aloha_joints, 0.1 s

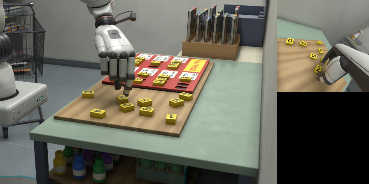R joints 1 1 117 -58 50 65, 594 -103 924, 3 -3 -100, 63 -77 4, 28, tips 21 32 177, 21 102 178, 9 62 105, -14 57 94, -30 55 85. Torso joints 396. Base. Camera 950 -1244 1319, -24 91 -33, 96 26 2
[0.018, 0.015, 2.047, -1.005, 0.874, 1.132, 0.21, 0.021, 0.032, 0.177, 0.021, 0.102, 0.178, 0.009, 0.062, 0.105, -0.014, 0.057, 0.094, -0.030, 0.055, 0.085, 0.396, 0.000, 0.000, 0.000]

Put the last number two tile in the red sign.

[0.018, 0.020, 2.054, -1.010, 0.864, 1.146, 0.21, 0.021, 0.032, 0.177, 0.021, 0.101, 0.178, 0.009, 0.062, 0.105, -0.014, 0.058, 0.093, -0.030, 0.055, 0.084, 0.396, 0.000, 0.000, 0.000]
